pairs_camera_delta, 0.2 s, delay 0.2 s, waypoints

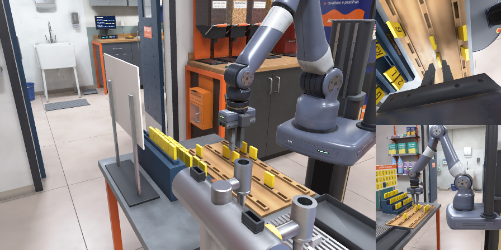R 153 65 941, 1 94 35, 87 -18 45, 20. Base. Camera 1281, -1 -94 -35

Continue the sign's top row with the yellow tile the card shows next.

position x=+2 y=+1 z=+0 rotation rx=+0.2 ry=+0.4 rz=+0.0 | base forward=+0 left=+0 turn_left=+0.0
